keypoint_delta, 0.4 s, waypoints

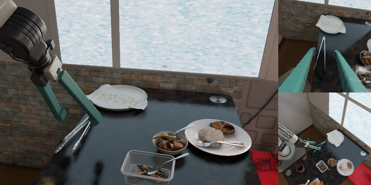R -222 464 814, 14 84 53, 97 -2 -22, 112. Camera 1324, 0 41 91, 100 -1 0

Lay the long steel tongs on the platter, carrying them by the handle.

R486515503496499498497502500
